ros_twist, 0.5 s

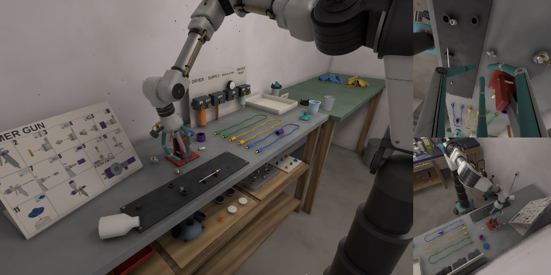R 125 -624 66, -22 9 -97, -38 -92 0, 32, tips 0 -22 200, 20 12 200, -19 11 200. Base. Camera 598 -70 530, -65 -60 -46, -67 74 -2

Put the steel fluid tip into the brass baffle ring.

twist: {linear: {x: 0.053, y: -0.015, z: -0.016}, angular: {x: 0.00, y: 0.00, z: -0.02}}
gripper: {position: 0.032}
thumb: {thumb_x: 0.000, thumb_y: 0.000, thumb_z: 0.000}
index: {index_x: 0.000, index_y: 0.000, index_z: 0.000}
middle: {middle_x: 0.000, middle_y: 0.000, middle_z: 0.000}
cmd_vel: {linear: {x: 0.000, y: 0.000}, angular: {z: 0.000}}
